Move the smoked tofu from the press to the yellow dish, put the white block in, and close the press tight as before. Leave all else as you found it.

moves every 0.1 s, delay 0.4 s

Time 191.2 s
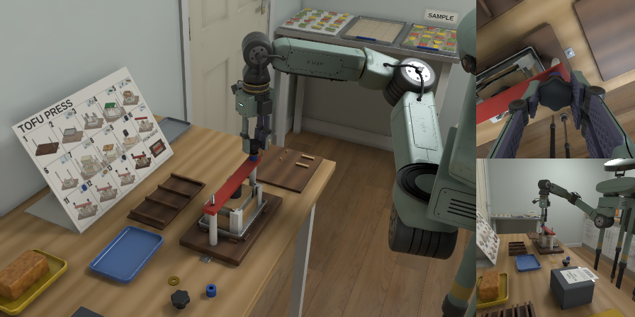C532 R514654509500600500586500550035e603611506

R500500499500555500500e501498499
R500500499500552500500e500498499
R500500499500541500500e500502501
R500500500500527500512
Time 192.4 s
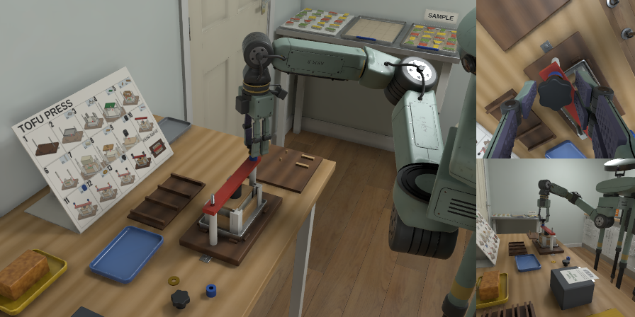C532 R514655509500600500547500412047e603610505

R500501500500447500500
R500501500500444500500
R500500500500443500500e496509504
R500500500500443500500e498503501
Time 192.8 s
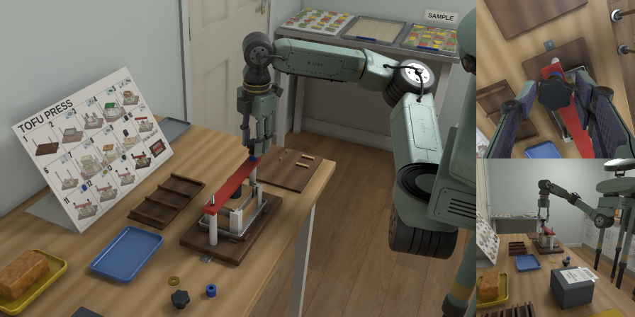C532 R514654509500600500571500429047e603613506

R500500500500442500500e500498499
R500500500500444500500e500500500
R500500500501443500500e499502501
R500500500500442500500e500500500
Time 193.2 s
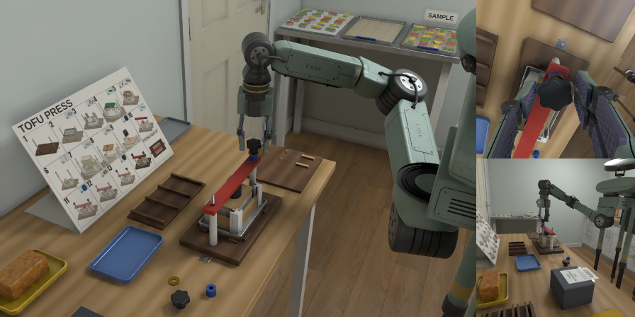C532 R514655509500600499600500502047e601620509

R500500500500443500500e500500500
R500500500500444500500e501497499
R500500500500443500500
R500500500500443500500e501498499
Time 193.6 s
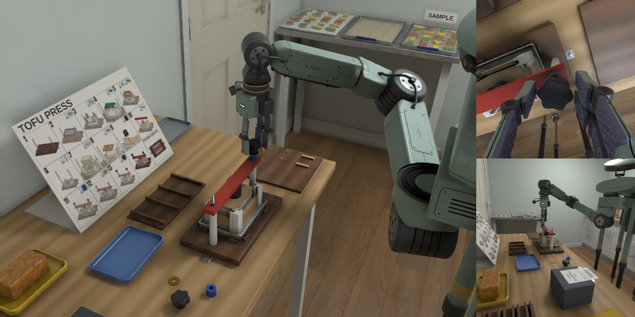C532 R514655509500600500567500574047e601620510

R500500500500443500500e500500500
R500499500500444500500e502495498
R500500500499443500500e500500500
R500500500500442500500e500500500
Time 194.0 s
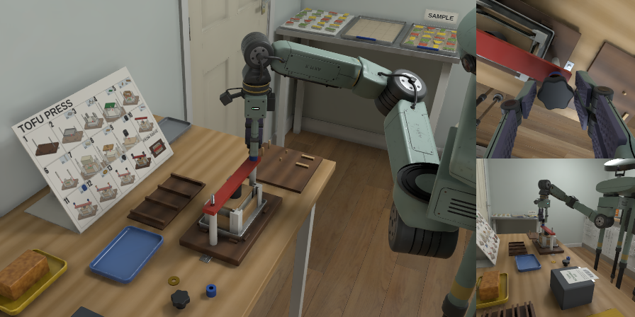C532 R514655509500600500492500600047e601620510

R500500500500442500500e500502501
R500500500500443500500e501498499
R500500500500444500500e499500500
R500500500500443500500e499503501
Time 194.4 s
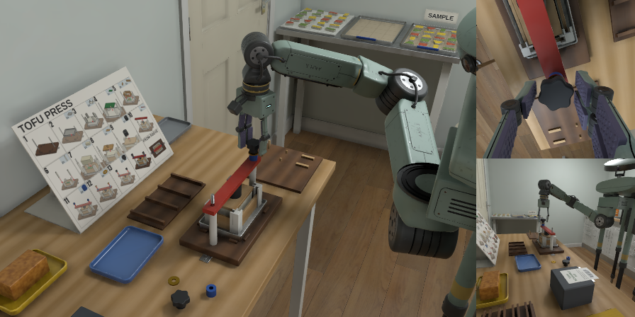C532 R514655509500600500422500563047e601619509

R500500500500442500500e500499500
R500501500500442500500
R500500500500444500500e501498499
R500501500500457500500e501496498
